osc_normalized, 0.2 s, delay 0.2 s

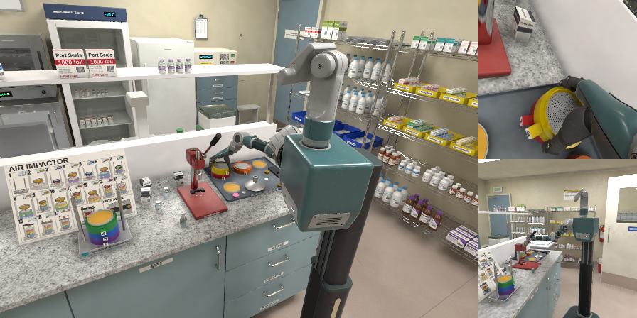R 208 -723 44, -2 2 -100, 87 -50 -3, 96, tips 11 -1 125, 31 110 118, 4 116 117, -20 111 116, -31 122 87. Base. Camera 370 620 789, -17 -88 -45, -99 16 5

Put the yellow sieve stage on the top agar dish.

[-0.003, 0.016, 0.071, -0.005, -0.003, 0.007, -0.76, 0.000, 0.000, 0.000, 0.000, 0.000, 0.000, 0.000, 0.000, 0.000, 0.000, 0.000, 0.000, 0.000, 0.000, 0.000, 0.000, 0.000, 0.000]
